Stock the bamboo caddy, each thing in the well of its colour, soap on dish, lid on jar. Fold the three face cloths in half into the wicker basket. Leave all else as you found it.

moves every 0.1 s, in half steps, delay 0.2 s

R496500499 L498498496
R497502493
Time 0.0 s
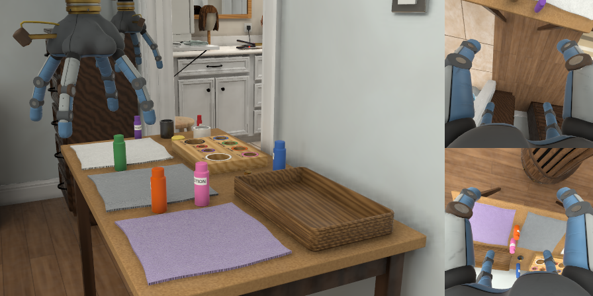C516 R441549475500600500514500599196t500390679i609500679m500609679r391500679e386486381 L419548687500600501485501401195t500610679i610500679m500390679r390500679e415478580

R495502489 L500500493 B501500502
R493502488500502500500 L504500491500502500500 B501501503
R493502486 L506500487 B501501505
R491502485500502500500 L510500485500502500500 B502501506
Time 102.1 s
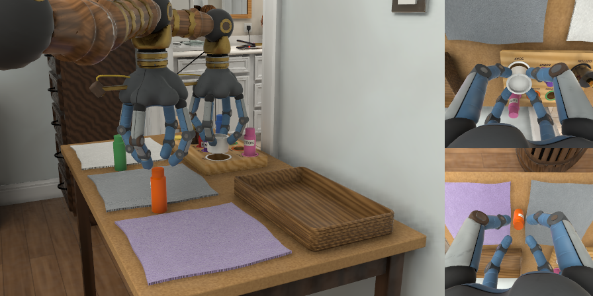C516 R467574492500600500535500594054t500463679i537500679m500537679r463500679e439504392 L498584565500600500406500535050t500535678i534500678m500465679r464500679e407499514

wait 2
L497498501
hold
L497500501
L496502499
L496504499
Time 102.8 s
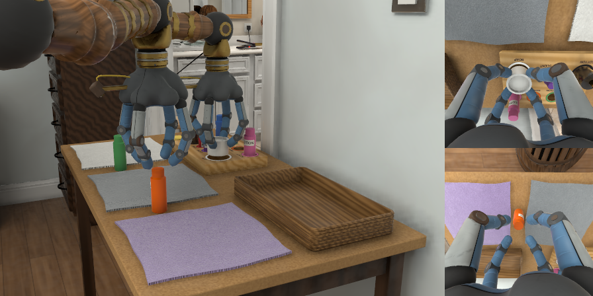C516 R467574492500600500535500594054t500463679i537500679m500537679r463500679e439504392 L498585565500600500406500535050t500535678i534500678m500465679r464500679e407499514

L496506499
L497508501
L497508501
L497508501
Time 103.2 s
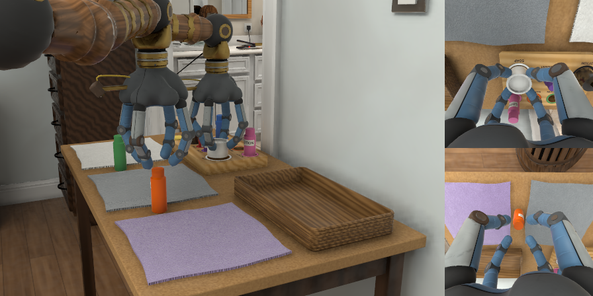C516 R467574492500600500535500594054t500463679i537500679m500537679r463500679e439504392 L497586564500600500406500535050t500535678i534500678m500465679r464500679e407500515

L497498501i483498493m499520492r519498492
hold
hold
hold
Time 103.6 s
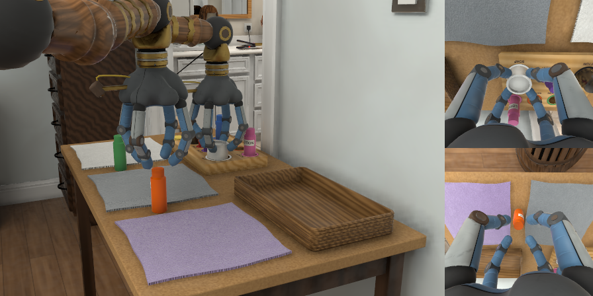C516 R467574492500600500535500594054t500463679i537500679m500537679r463500679e439504392 L498587564500600500406500535050t500534677i534500678m500465679r464500679e407500515

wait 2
L496496502
hold
L497494501
L499494502
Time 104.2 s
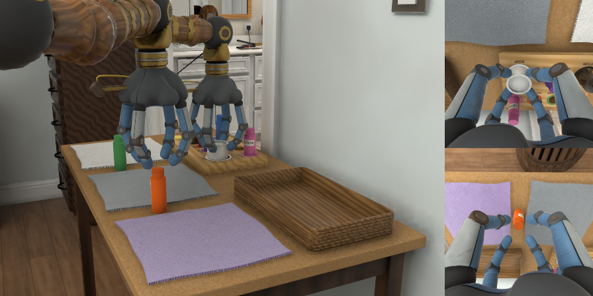C516 R467574492500600500535500594054t500463679i537500679m500537679r463500679e439504392 L497587564500600500406500535050t500534677i534500678m500465679r464500679e407500515

hold
L499496502
L499496502
hold
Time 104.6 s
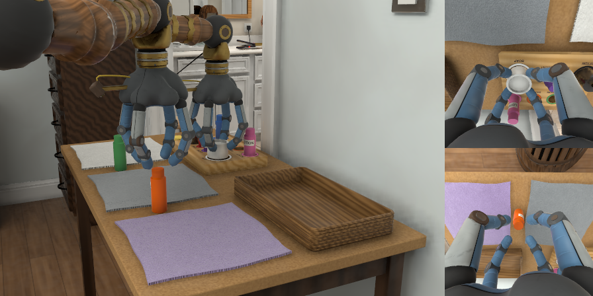C516 R467574492500600500535500594054t500463679i537500679m500537679r463500679e439504392 L498586564500600500406500535050t500534677i534500678m500465679r464500679e407500515

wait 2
L499498502t500491497i483499493m499520491r519497492
L499500502
L497502501
L497506501
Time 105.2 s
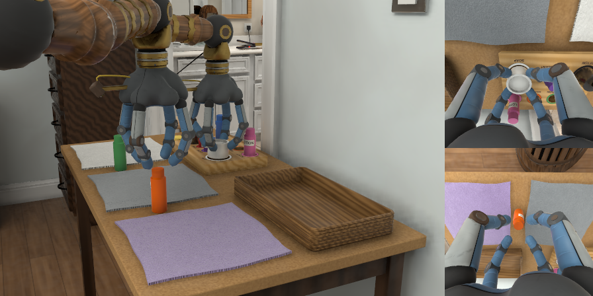C516 R467574492500600500535500594054t500463679i537500679m500537679r463500679e439504392 L498586565500600500406500535050t500534678i534500678m500465679r464500679e407500515

L497506501
L496506502
L497508501
L497508501
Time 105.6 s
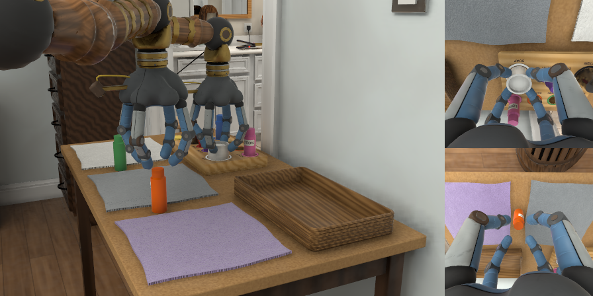C516 R467574492500600500535500594054t500463679i537500679m500537679r463500679e439504392 L498588565500600500406500535050t500535678i534500678m500465679r464500679e407501516

L497508501
L497508501
L497506501
L497506501
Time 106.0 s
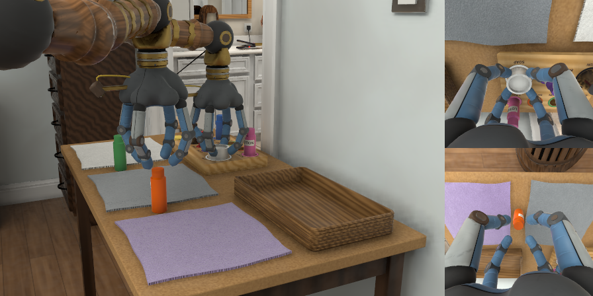C516 R467574492500600500535500594054t500463679i537500679m500537679r463500679e439504392 L498590565500600500406500535050t500535678i534500678m500465679r464500679e407501517

L497506501
L497506501
L497506501
L497506501
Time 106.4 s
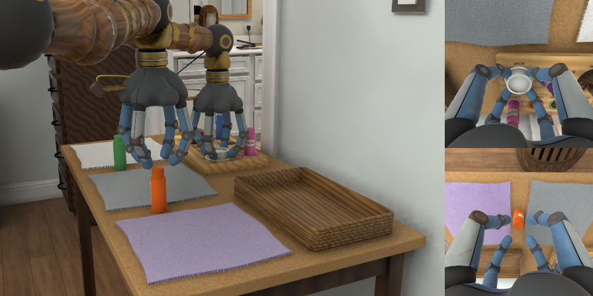C516 R467574492500600500535500594054t500463679i537500679m500537679r463500679e439504392 L498592565500600500406500535050t500535678i534500678m500465679r464500679e407502517

L497498501
hold
hold
L497498501
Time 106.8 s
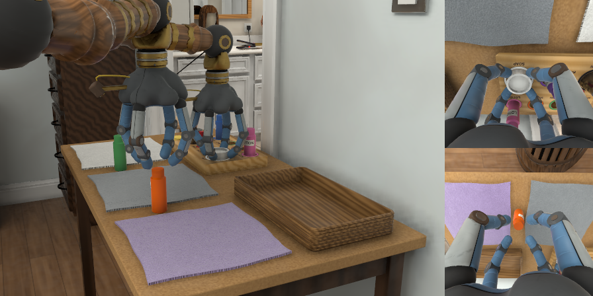C516 R467574492500600500535500594054t500463679i537500679m500537679r463500679e439504392 L498592565500600500406500535050t500535678i534500678m500465679r464500679e407502517

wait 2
Lt500494498i490499496m499512495r512498496
R497500501 Lt500499499i498500499m500502499r502500499
R497504501 Lt500501500i501500500m500499500r499500500
R497508501 Lt500502500i501500500m500499500r499500500
R497510501 Lt500502500i502500500m500498500r498500500
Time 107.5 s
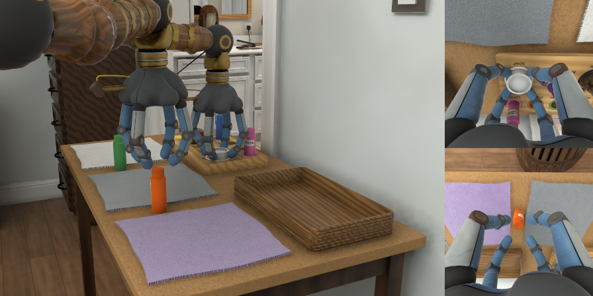C516 R467574492500600500535500594054t500463679i537500679m500537679r463500679e439505392 L498592565500600500406500535052t500536678i535500679m500464679r464500679e407502517

R499510502 Lt500502500i502500500m500498500r498500500
R499508502 Lt500507500i508500500m500491500r492500500
R497508501 Lm500493500r493500500
R497510501 Lm500493500r495500500
